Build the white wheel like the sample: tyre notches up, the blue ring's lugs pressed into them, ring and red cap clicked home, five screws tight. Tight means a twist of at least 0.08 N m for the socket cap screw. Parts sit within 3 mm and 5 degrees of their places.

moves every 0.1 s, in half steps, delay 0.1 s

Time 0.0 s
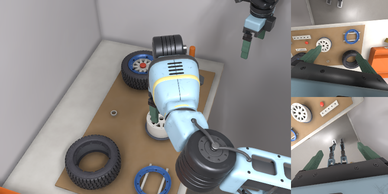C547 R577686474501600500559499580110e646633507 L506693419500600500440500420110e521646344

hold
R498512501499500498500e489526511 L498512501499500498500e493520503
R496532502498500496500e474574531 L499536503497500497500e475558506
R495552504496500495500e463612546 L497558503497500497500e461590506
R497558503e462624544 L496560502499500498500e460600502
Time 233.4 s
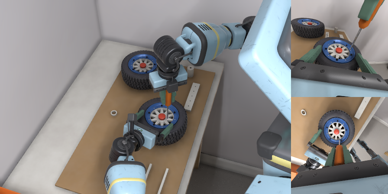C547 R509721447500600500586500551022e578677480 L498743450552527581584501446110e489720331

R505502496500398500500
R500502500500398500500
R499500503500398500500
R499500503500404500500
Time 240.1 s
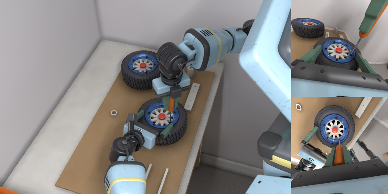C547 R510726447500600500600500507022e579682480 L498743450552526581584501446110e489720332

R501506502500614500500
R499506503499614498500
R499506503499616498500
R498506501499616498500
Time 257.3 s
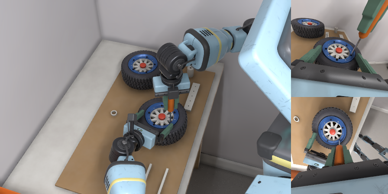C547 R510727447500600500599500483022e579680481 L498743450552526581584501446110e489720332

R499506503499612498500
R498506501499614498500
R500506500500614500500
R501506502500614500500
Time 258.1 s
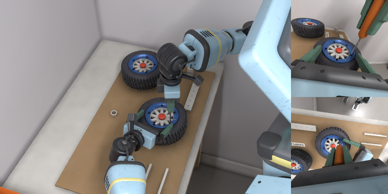C547 R510727447500600500468500405022e579682480 L498743450552526581584501446110e489720332

R501506502500620500500
R499506503500620500500
R499506503499620498500
R499506503499620498500
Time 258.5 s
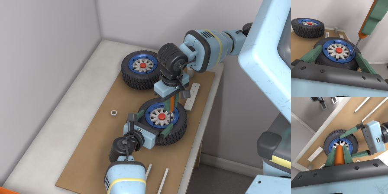C547 R510727447500600500411500455022e579684480 L498743450552527581584501446110e489720332

R499506503499618498500
R499506503499620498500
R501506502500596500500
R500506500502552499500
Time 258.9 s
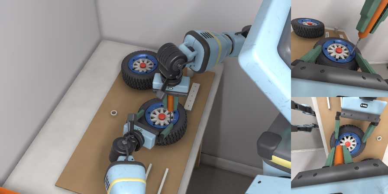C547 R510727447500600499408500539022e579686480 L498743450552527581584501446110e489720332

hold
R499506503
hold
R499502503500496500500
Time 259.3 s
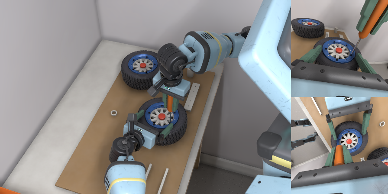C547 R510727447500600500414500551022e578686479 L498743450552527581584501446110e489720332

R499494503500486500500
R499490503500460500500e500484504
R501492502500422500500e503474505
R500498500500396500500
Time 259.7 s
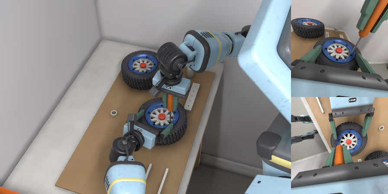C547 R510725447500600500404500529022e579683480 L498743450552526581584501446110e489720331

R498498501501388502500
R500504500500386500500
R500500500500384500500
R498500501501386502500
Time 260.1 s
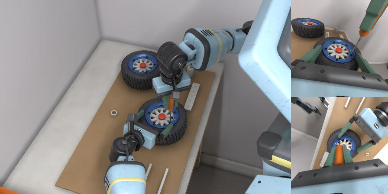C547 R510725447500600500422500438022e579681480 L498743450552527581584501446110e489720331

R499500503501386502500
R499502503500384500500
R500502500500386500500
R500500500501386502500
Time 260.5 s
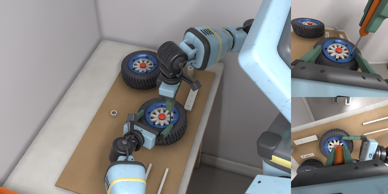C547 R510725447500600500487500401022e579680480 L498743450552527581584501446110e489720331

R498500501501384502500
R498502501500386500500
R498502501502384499500
R498500501501386502500
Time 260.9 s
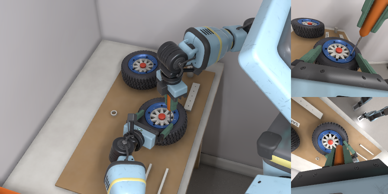C547 R510725447500600500568500427022e579679480 L498743450552527581584501446110e489720331

R500500500500386500500
R501500502500384500500
R498500501500384500500
R498500501500386500500
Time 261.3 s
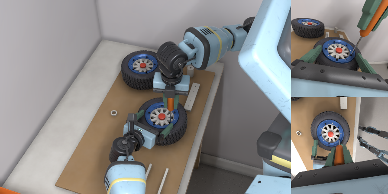C547 R510725447500600500600500505022e579678481 L498743450552527581584501446110e489720331

R498500501501386502500
R498500501501384502500
R500502500502384499500
R500502500502386499500
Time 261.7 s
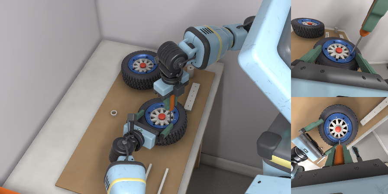C547 R510725447500600500560500580022e579678481 L498743450552527581584501446110e489720331

R498500501500384500500
R499504503500408500500
R501512502500454500500
R500514500500510500500
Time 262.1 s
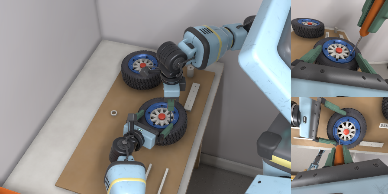C547 R510726447500600500490500600022e579678481 L498743450552527581584501446110e489720331

R498510501500564500500
R499506503499598498500
R499506503499612498500
R501506502500614500500
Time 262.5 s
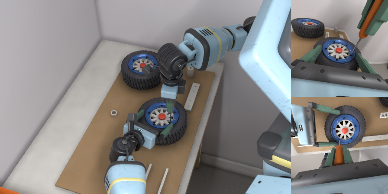C547 R510727447500600499540500591022e579678481 L498743450552527581584501446110e489720332

R501506502500614500500
R499506503499614498500
R499506503499614498500
R500506500500612500500
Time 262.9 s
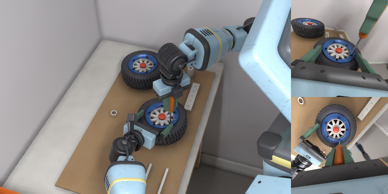C547 R510727447500600499598500519022e579679481 L498743450552526581584501446110e489720332

R501506502500614500500
R499506503499612498500
R499506503499612498500
R498506501499614498500
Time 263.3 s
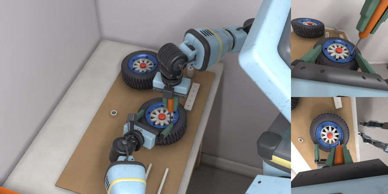C547 R510727447500600499580500439022e579680481 L498743450552526581584501446110e489720332

R500506500500616500500
R500506500500614500500
R499506503499614498500
R499506503499614498500
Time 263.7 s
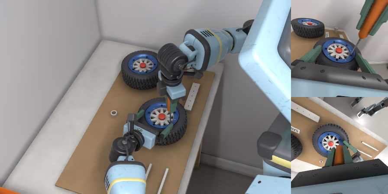C547 R510727447500600500517500401022e579681480 L498743450552527581584501446110e489720332

R498506501499612498500
R498506501500612500500
R500506500500614500500
R499506503499618498500
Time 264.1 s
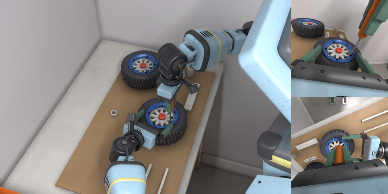C547 R510727447500600500429500430022e579683480 L498743450552527581584501446110e489720332

R499506503499620498500
R499506503499620498500
R499506503500620500500
R499506503499618498500
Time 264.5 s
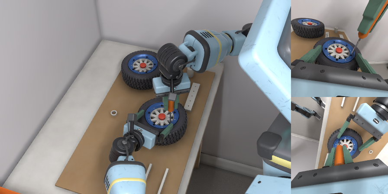C547 R510727447500600499400500500022e579684480 L498743450552526581584501446110e489720332

R498506501499592498500
R498506501502546499500
hold
R501506502500504500500
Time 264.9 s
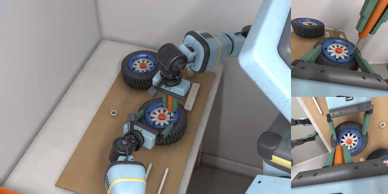C547 R510727447500600500414500551022e578685479 L498743450552527581584501446110e489720332

hold
hold
R499498503500488500500
R499490503500472500500
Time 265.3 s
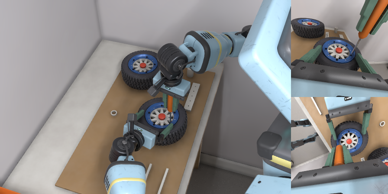C547 R510727447500600500414500550022e579685480 L498743450552527581584501446110e489720332

R498490501500438500500
R500496500502404499500
R500500500502388499500
R498500501501384502500
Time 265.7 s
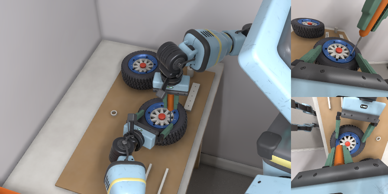C547 R510725447500600500401500486022e578683480 L498743450552527581584501446110e489720331

R498502501500386500500
R501502502500386500500
R500500500500384500500
R498500501500384500500
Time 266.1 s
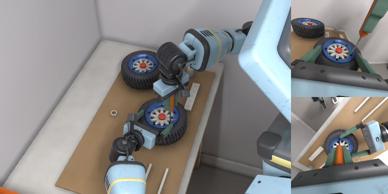C547 R510725447500600500438500421022e579681480 L498743450552527581584501446110e489720331

R498500501500384500500
R499500503501386502500
R501500502501386502500
R500502500500384500500
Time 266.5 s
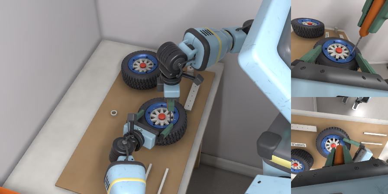C547 R510725447500600500532500405022e579680481 L498743450552527581584501446110e489720331

R498502501500384500500
R498500501500386500500
R498500501500386500500
R498500501500386500500
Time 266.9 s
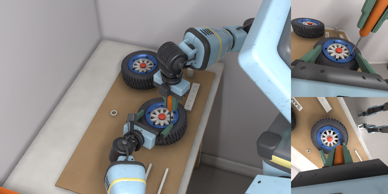C547 R510725447500600500589500454022e579679481 L498743450552527581584501446110e489720331

R500500500500386500500
R500500500500386500500
R499502503501386502500
R498502501501384502500
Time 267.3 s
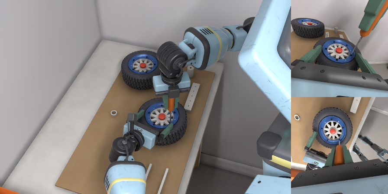C547 R510725447500600500587500549022e579678481 L498743450552527581584501446110e489720332

R498500501500384500500
R498500501502384499500
R498500501503384501500
R500502500500394500500
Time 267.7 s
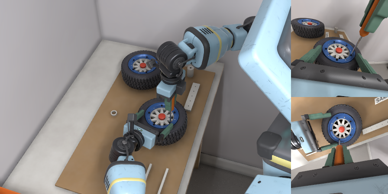C547 R510725447500600500529500596022e579678481 L498743450552527581584501446110e489720331

R501512502500434500500
R498520501500484500500
R498514501500536500500
R499510503500566500500
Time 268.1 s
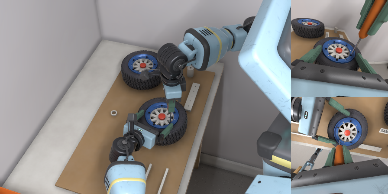C547 R510727447500600500501500600022e579678481 L498743450552527581584501446110e489720332

R499510503500550500500
R499510503500520500500
hold
hold
